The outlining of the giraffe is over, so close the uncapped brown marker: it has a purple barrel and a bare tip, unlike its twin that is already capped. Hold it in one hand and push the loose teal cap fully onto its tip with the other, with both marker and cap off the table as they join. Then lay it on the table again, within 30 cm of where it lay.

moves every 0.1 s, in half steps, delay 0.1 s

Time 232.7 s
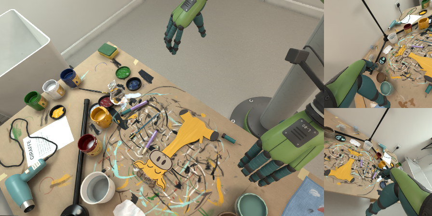C559 R504611377500600501413500451096t515488623i521606624m504606625r487607622l472604602e545604461 L540610282500600499587500550096t515512623i521394624m504394625r487393622l472396602e636594265

hold
Rt507504501i500503499m500501500
Rt537527501i501509496m500509499r500504499
Rt558557487i503525486m500522495r499513495l497504497
Rt551582467i505531479m500539482r497528485l494509493
Rt512589453i505530475m500536479r495531480l490516486
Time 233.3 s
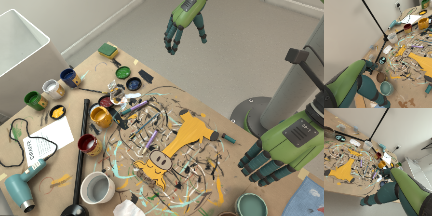C559 R504611377500600501413500451089t551511624i522614620m504616624r487611620l471605602e545604461 L540610282500600499587500550096t515512623i521394624m504394625r487393622l472396602e636594265

Rt487563463i503515485l491516485
Rt479532481i501506493m501510491r498512489l493513486
Rt486511496i500503496l497506493
Rt492505498
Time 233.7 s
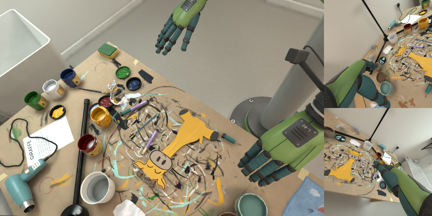C559 R504611377500600501413500451032t564599577i526640601m504652603r483642600l462620589e545604461 L540610282500600499587500550096t515512623i521394624m504394625r487393622l472396602e636594265

R495510495499498502500l499502497
R488526484501496502500
R481544470503492505500
R473560460502490509500
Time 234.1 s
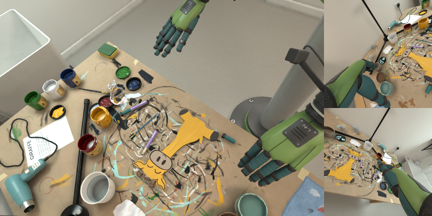C559 R503614375499600501414500449029t556604575i526640601m505654602r483645598l461621588e546604460 L540610282500600499587500550096t515512623i521394624m504394625r487393622l472396602e636594265

R466570454502488509500t501500500
R465574454503488511500
R464578449503488511500
R464576449501488511500
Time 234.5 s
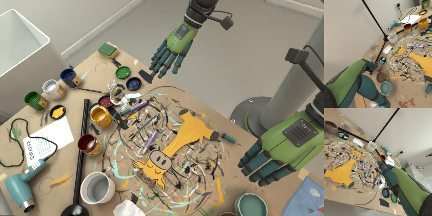C559 R496628366492600503419496442029t557603575i526640601m505654602r483645598l461621588e547608455 L540610282500600499587500550096t515512623i521394624m504394625r487393622l472396602e636594265

R464576449501488513500t498501500
R464578449501488513500
R465578452501488511500
R465580452501488511500t500500499
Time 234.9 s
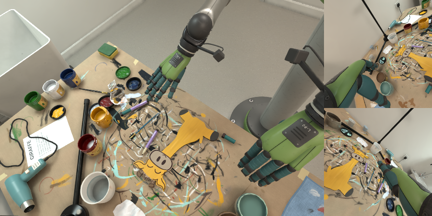C559 R487645355485599504425491435028t556604575i526640601m505654602r483645598l461621588e550610445 L540610282500600499587500550096t515512623i521394624m504394625r487393622l472396602e636594265

R470582457499488510500t501500500e510498453
R479586468498492508500t501500500e502488461
R486580482498496506500e499486471
R494566492t499500500e502492478
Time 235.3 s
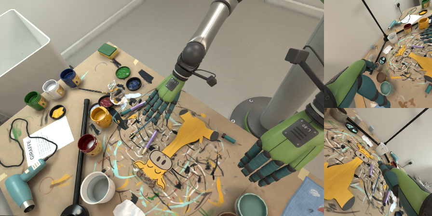C559 R481663347479598504431488429028t556604574i526640601m505654602r483645598l461621588e551609435 L540610282500600499587500550096t515512623i521394624m504394625r487393622l472396602e636594265

R499542498t498501500e501496488
R500516500t496501500
Rt495502500
Rt499500500
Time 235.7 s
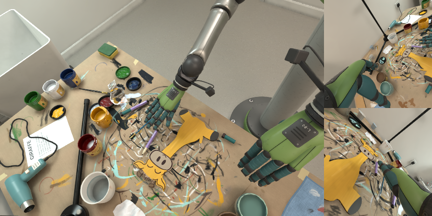C559 R480672346477597504431486429028t555604574i526640601m505654602r483645598l460621588e552607431 L540610282500600499587500550096t515512623i521394624m504394625r487393622l472396602e636594265

Rt502499500
R500510500497500497500t503499500
R501524498493502494500e500496492
R501540498490504491500e501490482
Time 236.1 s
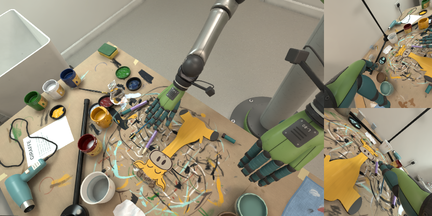C559 R480673346478597503431486429028t555604574i526640601m505654602r483645598l460621588e552608431 L540610282500600499587500550096t515512623i521394624m504394625r487393622l472396602e636594265

R499550498488506489500e508494471
R501554498490506489500e518502463
R501550496
R501542498499500498500
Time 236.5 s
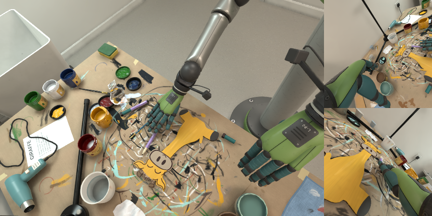C559 R480683345485599496428486432028t556604574i526640601m505654602r483645598l460621588e554607426 L540610282500600499587500550096t515512623i521394624m504394625r487393622l472396602e636594265

R500530500498500499500
R500516508m500501499
R505510520502496501500i500502497
R509508537502490499500i500502497
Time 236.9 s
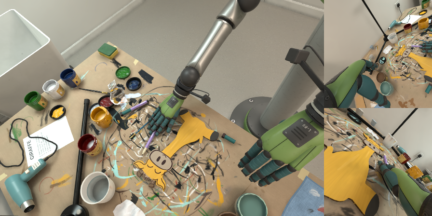C559 R480689345485599494428485433030t556604574i527642599m504656599r483645598l460621588e558608419 L541610282500600499587500550096t515512623i521394624m504394625r487393622l472396602e636594265

R516508552503488497500i500502497m501498502
R517506560502486499500
R519504563502484499500i499501497m501498502
R518502565503482497500i499501497m502496504
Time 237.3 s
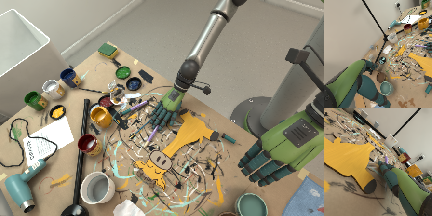C559 R482689354485599493434485427031t556604574i528644597m503656599r483645598l460621588e553612436 L540610282500600499587500550096t515512623i521394624m504394625r487393622l472396602e636594265

R519502563503482497500i499500497m502496504
R517504562501484498500m502495505
R518504565501484498500i498499498e488486571
R517504562502484499500i498501497m502497503
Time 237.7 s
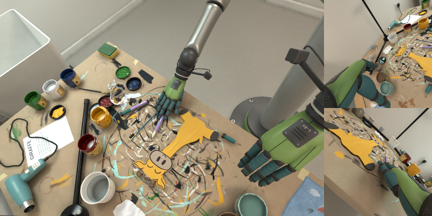C559 R486689367486599491443485419030t556604574i528643596m504654600r483645598l460621588e551612454 L540610282500600500587500550096t515512623i521394624m504394625r487393622l472396602e636594265

R518502558502484499500i498501498
R517500548503486497500
R511498536503490497500m502498503
R507498520i498500501m502498503
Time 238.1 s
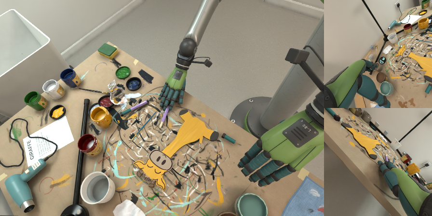C559 R489689378487599490453485413030t556604574i527644593m504654600r483645598l460621588e549609467 L540610282500600499587500550096t515512623i521394624m504394625r487393622l472396602e636594265

R504498509501498498500m502497504
Rm502495506l500502497
Ri498500501m502495506
Ri498500502
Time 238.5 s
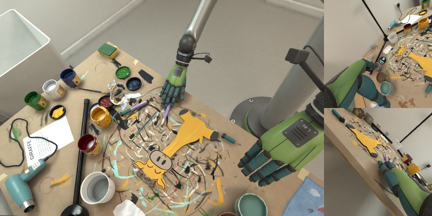C559 R490689381488599490455485412030t556604574i527644594m504653602r483645598l460621587e549608469 L540610282500600499587500550096t515512623i521394624m504394625r487393622l472396602e636594265

Ri500499503m501500500
Rt502498501i501500501m500501499
Rt505495504i503501499m501502498r499501499l498503496
Rt508490508i504503497m501502498r497502497l496503496
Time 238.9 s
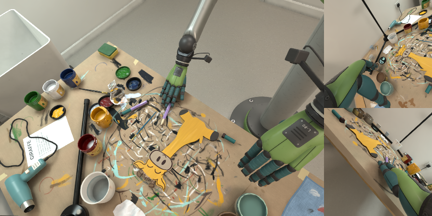C559 R490689381488599490455486412030t556604574i528643597m504654601r483645598l461621588e549608470 L540610282500600499587500550096t515512623i521394624m504394625r487393622l472396602e636594265

Rt507490509i505502497m502502497r495502496l493503495
Rt506492507i504501498r495502497l492502496
Rt504494504l494500497
Rt502496503r499501499
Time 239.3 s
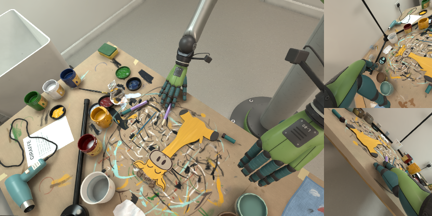C559 R490689381488599490455486412043t564593584i533646594m506656598r478647594l454624583e549608469 L540610282500600499587500550096t515512623i521394624m504394625r487393622l472396602e636594265

Rt504495503
R500498500t503497501
R500486500t503497501
R500470500
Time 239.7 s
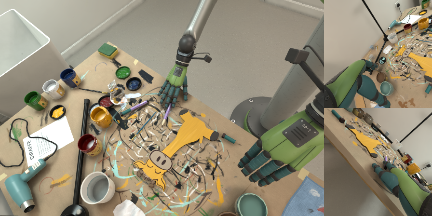C559 R490688381488599490455486412047t567589586i534646593m506657597r477648594l451622585e549608469 L540610282500600499587500550096t515512623i521394624m504394625r487393622l472396602e636594265

R498450499
R498438501
R499438502
R502448501
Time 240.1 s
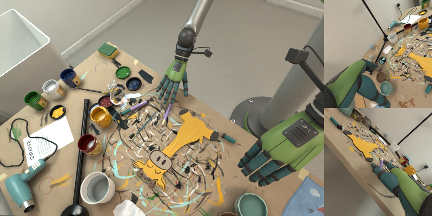C559 R490679381488599490455486412049t569587587i534646593m506657597r477648594l451622585e547604474 L540610282500600499587500550096t515512623i521394624m504394625r487393622l472396602e636594265

R501470498
hold
R500500500
hold
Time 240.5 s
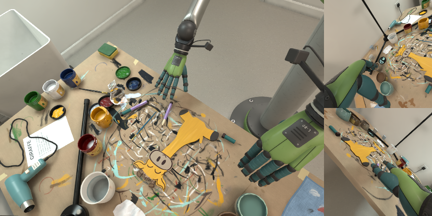C559 R490672381488599490455486412049t569587587i534646593m506657597r477648594l451622585e546601476 L540610282500600499587500550096t515512623i521394624m504394625r487393622l472396602e636594265

hold
Li499500500m500508500r500503501
Li497500500m500530494r500525500l501510505
Li495500500m501553474r501555484l504540505
Li495500500m502552453r502559458l507562484
Lm502531457r503539446l506553457
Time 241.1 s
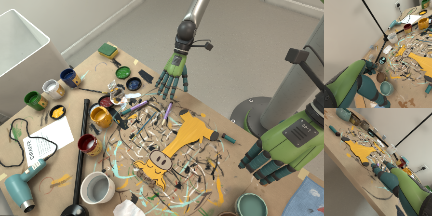C559 R490672381488599490455486412049t569587587i534646593m506657597r477648594l451622585e546601476 L540610282500600499587500550087t515512623i518395624m504425618r488421621l473409608e636594265

Lm501510474r501513461l503526456
Lr501502483l500503472
Ll500500493
Ll501500498
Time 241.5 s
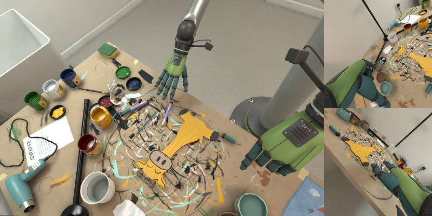C559 R490672381488599490455486412049t569587587i534646593m506657597r477648594l451622585e546601476 L540610282500600499587500550072t515512623i515395624m506456575r490460568l478462564e636594265

Rt502497502i499498503m500498503 Lr500500499l501500498
Rt505475517i493489513m499475521r501489511l499502497 Ll500499497
Rt491442533i486477522m498423525r505450527l505477516 Ll500499498
Rt458415535i486469524m500395491r511407509l519437515
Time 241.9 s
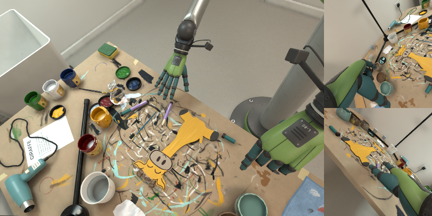C559 R490672381488599490455486412052t573564603i527636605m505627620r478633609l452619588e546601476 L540610282500600499587500550072t515512623i515395624m506456575r490460566l479461560e636594265

Rt445424520i490471518m501416459r512406462l527420484
Rt459455506i494481510r507443448l520442458
Rt477479497
Rt492492498m500498493r500499489l504499483
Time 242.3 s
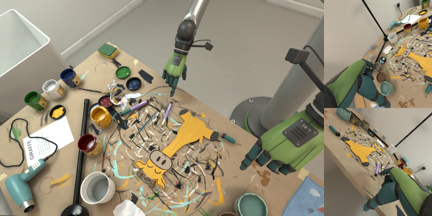C559 R490672381488599490455486412068t522493625i517608623m506544581r490540574l478539569e546601476 L540610282500600499587500550072t515512623i515395624m506456575r490460566l479461560e636594265

Rt494496499m500500494r500500495l501500496
Rr500500498
R498500499500502500500t499505501i500495501r500501497 L499502502500506500500t500496501i500510502
R497500497501508498500t500511502i500490502 L498510508502518501500t500490501i500515501
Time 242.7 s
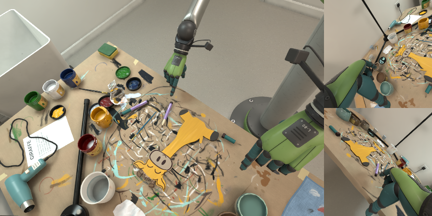C559 R490672381488599490454486412072t515487623i516606624m506544574r490539568l479539560e546601476 L540610282500600499587500549072t515512623i515395624m506456575r490460566l479461560e636594265

R496498493499512496500t500515501i499488501 L498518516502532501500t500489501i500516497
R495498488499518496500i500487497 L496524522504546501500t500488500i500512491
R493498488499522496500t500507500i500488491e502508486 L495528526504556501500t500490496i501511484
R493498486500526494500i500487484 L493532527504560501500t500488488i501511486
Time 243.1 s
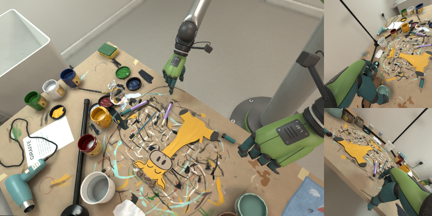C559 R489672379490599491445487418048t515503627i515589624m506544574r490540566l479539560e547603474 L540614286500600501597500524048t515499624i515415619m506456575r490460566l479461560e640593264

R489494485498530493500t500500497i501489486 L493532527506562502500t500488483i501510491
R490496483496532491500t500504493i501490491 L494532530506564502500t501490486i501510497
R492496481496534491500t500510486i501490497 L494532530506564502500t501489492i501505499
R490496483498534493500t501511484i501494500 L492532529504562499500t500494499i500501500
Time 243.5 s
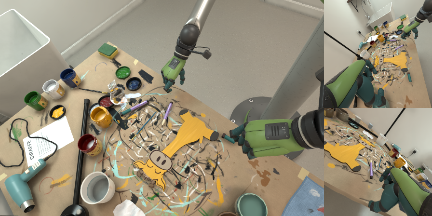C559 R487671376494599491427490433037t516507621i516575608m506544574r490540566l479539560e548606470 L538621292501600504597500477026t516484608i517429607m506456575r490460566l479461560e641595265

R490496483496532493500t501510488i501496500 L492534529504562499500t500494498i501506498m500500498r500500499l500500499
R492498483496532493500t501509494 L492532529504562499500t500499500i500502501m500500499r500499500l501500500
R492496483495534495500t501507498 L492532529502564499500t501498500i500501501r500500501l501500500
R492496481495534495500t499501499i500496499m500500499r500500499l500500499 L492530529502562499500t501499500i500499501m500500501r500500501
